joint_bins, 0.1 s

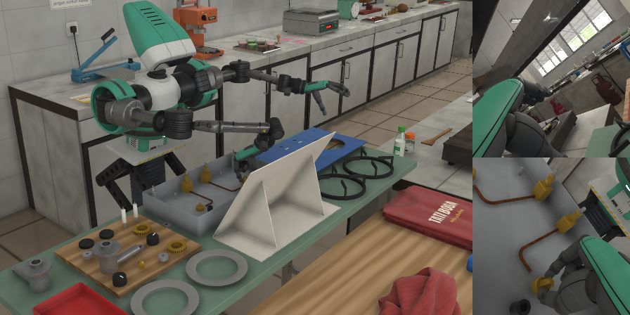R joints 101 -5 -99 50 114 -115 -148, 480 25 41, 0 0 -100, -90 -43 0, 6, tips 15 30 125, 16 60 126, 6 44 74, -10 40 66, -21 39 60. L joints 121 101 -107 122 13 -49 78, 556 495 222, 64 30 -71, -64 -30 -71, 96, tips 15 12 123, 21 -106 124, 4 -106 125, -13 -107 122, -28 -104 102. Torso joints 188. Base. Camera 1584 -1305 872, -60 70 -40, 76 65 0

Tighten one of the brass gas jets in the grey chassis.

128 128 128 128 128 128 128 0 128 136 126 128 125 127 128 128 128 128 128 127 128 128 128 128 128 128 128 128 128 128 255 128 128 128 128 128 128 128 128 128 128 128 128 128 128 128 128 128 128 128
